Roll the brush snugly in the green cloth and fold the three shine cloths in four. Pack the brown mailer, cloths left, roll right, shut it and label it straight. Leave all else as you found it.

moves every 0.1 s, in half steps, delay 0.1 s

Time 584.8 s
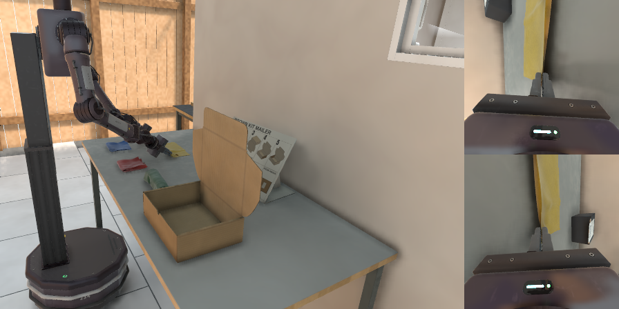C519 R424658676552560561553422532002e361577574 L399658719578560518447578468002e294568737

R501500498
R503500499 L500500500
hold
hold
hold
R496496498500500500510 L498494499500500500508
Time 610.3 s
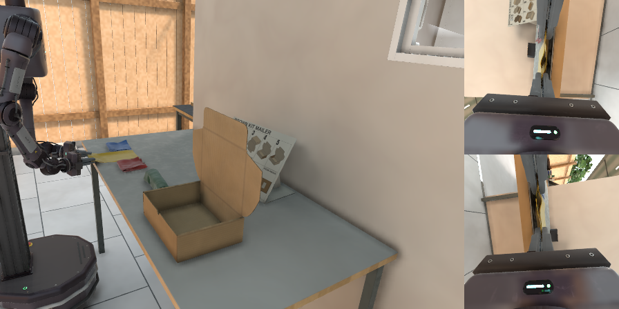C519 R335658638557511581510401507002e294577548 L324657655598511516490599494002e242581668

R502484501493498510500 L502486501492500511500
R500482500491498513500 L499484502490500515500
R501482503491500516500 L499482502490500515500
R503482504491500516500 L502482501490500515500
R503480504489500517500 L504480502490502515500
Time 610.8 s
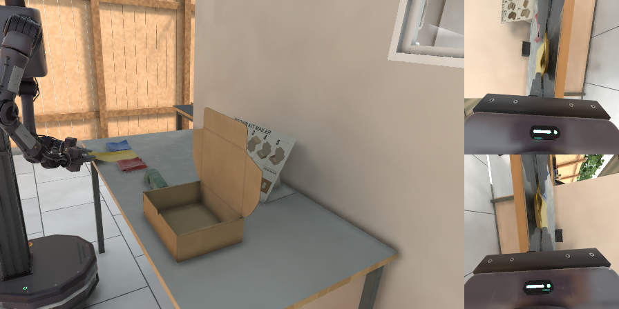C519 R336654638555523580521403513002e297573537 L325654656596524515479597486002e235578685

R505480503489500517500 L505480503489502517500
R507480504489498519500 L507480504488500518500
R507480504489498519500 L507480504488500518500
R508480507488500518500 L508480507488500518500
R511480508487500520500 L511480508487500520500
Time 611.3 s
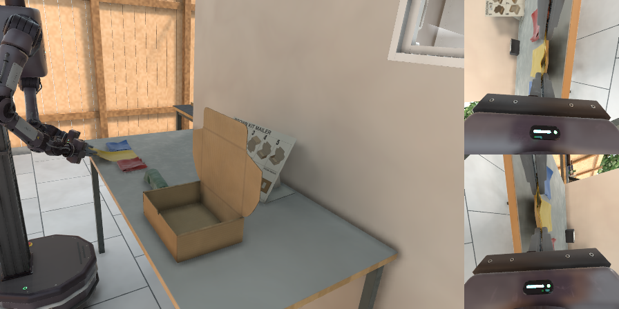C519 R337648639549541577537410524002e301569529 L326648657591541511463589475002e232573698

R513478509486500522500 L513480509486500522500
R517478511486500522500 L515480510486502522500
R520478513486500522500 L520478513486502522500
R522480514485500524500 L522480514485500524500e513478543
R522482514485500524500 L524482515485500524500
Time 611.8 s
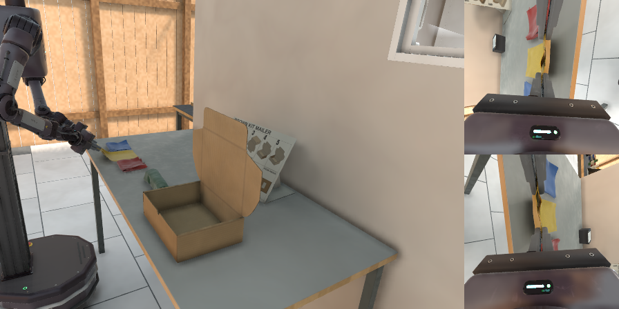C519 R342643643538560570555424535002e307568526 L331643660580560504445576465002e233567710

R524486515485500524500 L524486515485500524500
R524490515484500525500 L524488515484500525500
R523492517484500525500 L525490516484502525500
R524492518485500524500 L527492517485502524500
R529492518485498524500 L527494517484500525500
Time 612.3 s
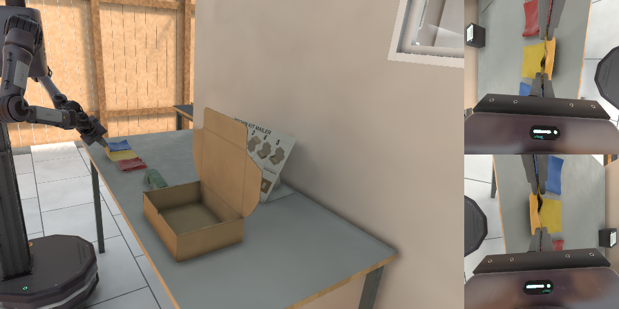C519 R349640647522577560570445545002e315571532 L339640665564576494430555455002e237562718

R529494518484498525500 L527496517484500525500
R529496518484500525500 L527496517484502525500
R529498518484500525500 L527498517484502525500
R527502517485500524500 L526502519484500525500
R525504516485500524500 L526506519487500525500
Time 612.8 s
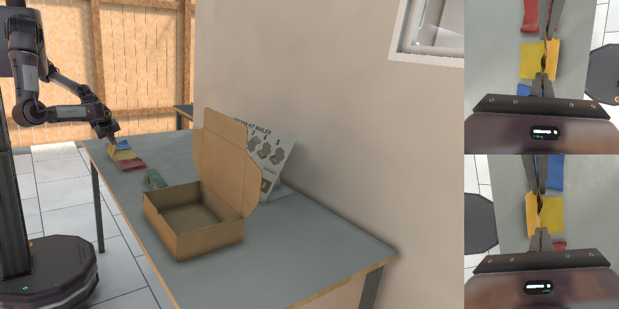C519 R358639653504588548580469551002e322578551 L347639670545587482420531449002e249565718

R526508519485498524500 L525508516487502525500
R526512519486498522500 L525512516486502522500
R527514517486500522500 L525514516486500522500
R524514515487500520500 L524516515486500522500
R522514514487500520500 L523516512489500521500
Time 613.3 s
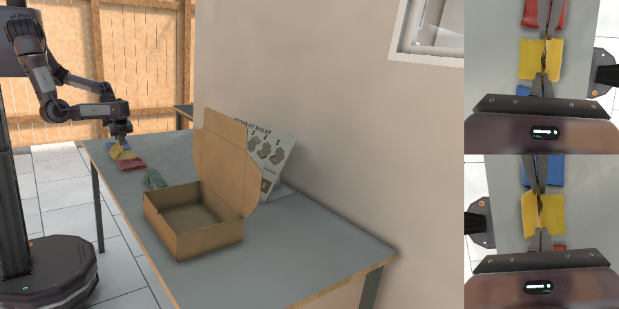C519 R366642658484592536584494553002e335578573 L355642675526592469416506446002e267566714

R520516513488500518500 L521516511489500519500
R518516512490500518500 L517516511489500517500
R516518509491500516500 L515518510490500515500
R514518508491500513500 L516520509492500514500
R511520508491500513500 L514520508492502514500
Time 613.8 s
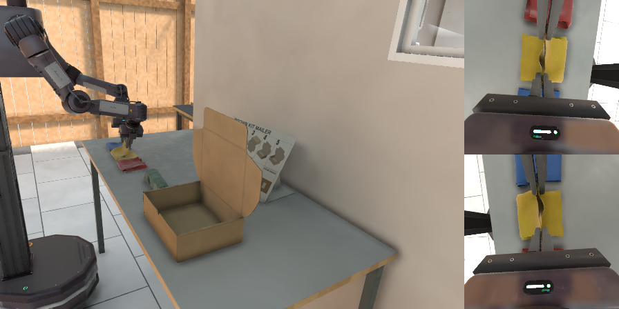C519 R372647662468591526584514553002e347569588 L361648679510591459417486447002e284563710

R512522507491500513500 L512520507493500512500
R515522506492500511500 L511522506493500512500
R520520504493502508500e535440562 L509522505493500512500
R509516500493502508500e528440554 L504516505494500511500
R489510496496498507500e520452538 L496508503
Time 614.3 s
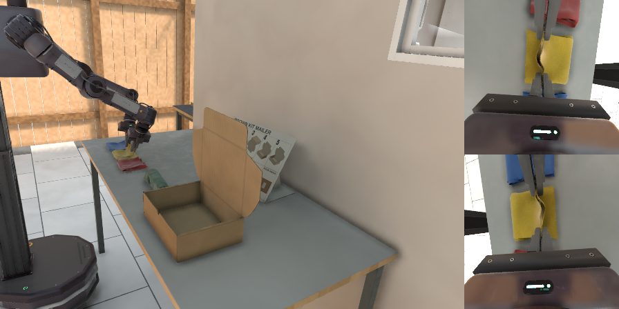C519 R377653665459589520582527551002e357554604 L365654681499588452419472449002e305555700

R487500495498498504500 L493498501
hold
hold
hold
hold
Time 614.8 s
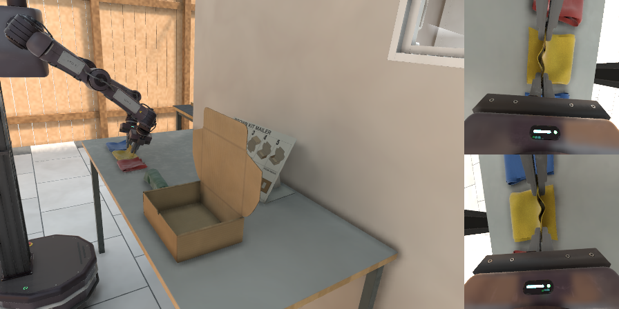C519 R376654665456588518580530552002e358551606 L365655682498588452419470449002e306553698

R494496494
R494496494501500498510 L496494495500500500510
R498496492502502496508e496512491 L494494494501500498508
R496494491502502496519e492520485 L492492493502500496519
R494494490502502496500e490524481 L491492495504498497500
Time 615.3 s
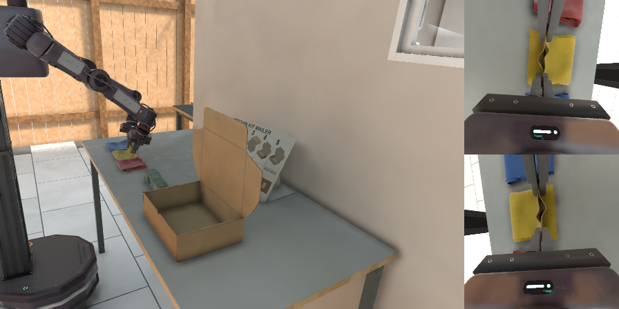C519 R376655664457588519581528551005e357554604 L365655681498588453419471449012e303555701

R493492492e491520484 L494490494
Re497508494
R496496495
hold
hold
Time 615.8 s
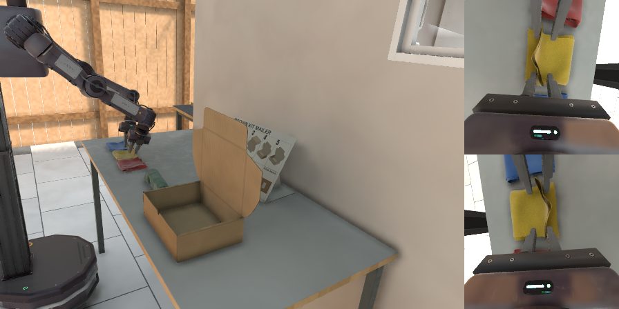C519 R376654663459589520582527551021e355558601 L365654681500589454419473448021e301557702

hold
hold
hold
hold
R494494494 L493496496
R492492493 L492494498
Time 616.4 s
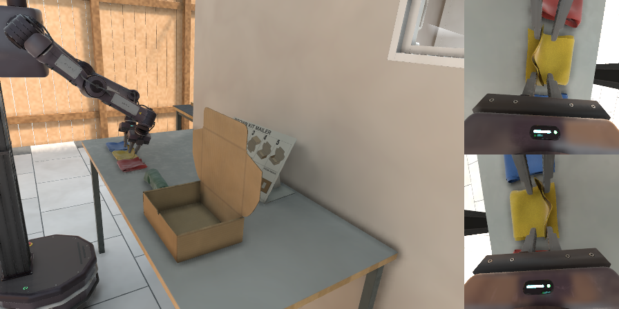C519 R375654663458589520582527551021e355559601 L365654681500589454419473448021e300557703

hold
L495496497
hold
hold
R502496501502500496500 L502498501502500496500
R510498507504500493500 L509500505504502493500
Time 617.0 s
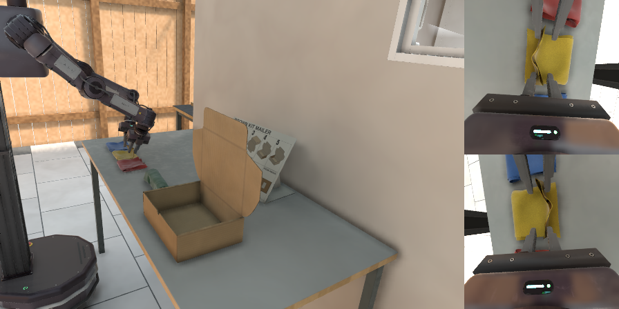C519 R375654663459589520582527551021e354560600 L364653681500589454419473448021e299558703

R518496512505498491500 L518498510506502489500
R525494516508498489503 L525494513508500486503
R525488516510500485500 L524490515510500485500
R520482509511500483506 L517484514511500483506
R515472501512500482500 L508472514511500481500
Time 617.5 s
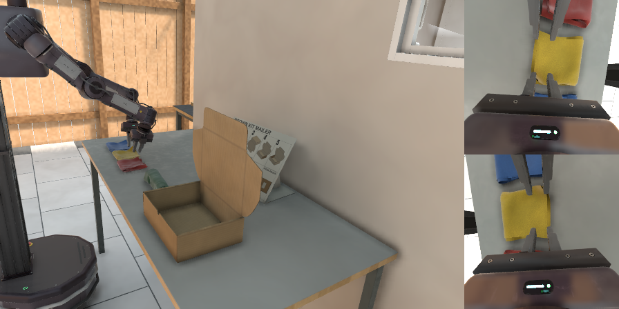C519 R382652667468591526583514553021e353562596 L371653684510591460416486448027e294559707

R511464492512500482509 L498464517511500481503
R510462485511502483500 L493460517511500483500
R512464482510502485500 L490464518510500485500
R509468480508500486500 L487468516508500486500
R506470476506498489503 L482472515506500489503
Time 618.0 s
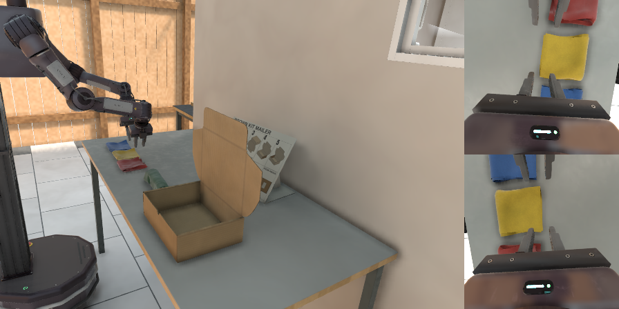C519 R386643664483592535585495553030e346571582 L370643689525592470415505447030e279562716

R503474474507500492500 L476474514505500491500
R500476470507500490500 L473476512505500491500
R495480468505500491500 L470480509505500491500
R494482469505500491500 L469484506505500491500
R496486470506500494500 L471486507505500491500
